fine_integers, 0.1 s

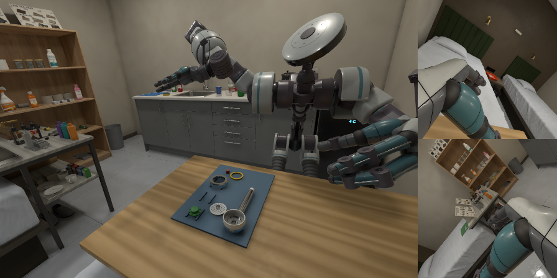R 499 -547 427, 75 -62 -24, -66 -72 -19, 119, tips 21 -14 152, 30 130 154, 6 130 155. L 807 14 313, 4 -93 -37, -99 1 -12, 114, tips 21 14 152, 28 -129 153, 6 -113 153. Camera 1176 -69 485, -86 -37 -36, -37 93 -7
49937,-54677,42727,20385,-9730,17136,11900,2125,-1353,15192,2996,12954,15362,572,13023,15453,80665,1379,31282,14421,-15705,11011,11423,2132,1358,15191,2773,-12945,15349,574,-11264,15331

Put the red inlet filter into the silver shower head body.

49933,-54675,42722,20386,-9731,17134,11900,2125,-1353,15192,2996,12954,15362,572,13023,15453,80664,1380,31284,14421,-15702,11010,8451,2134,1348,15194,2164,-12951,15254,817,-5546,10362
